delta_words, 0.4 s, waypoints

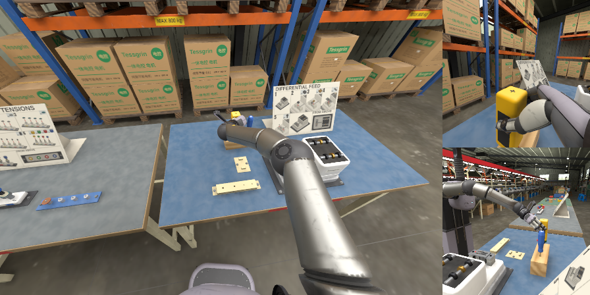R 75 468 615, -15 62 77, 91 -22 36, 37, tips 18 13 107, 18 65 107, 2 60 107, -12 56 104. Base. Camera 653, 0 74 67, 100 0 0

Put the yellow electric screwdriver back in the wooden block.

R right 5 up 22 near 27 tipaway 0 open 6t500496500i500504500m500505500r500505500 B500500500
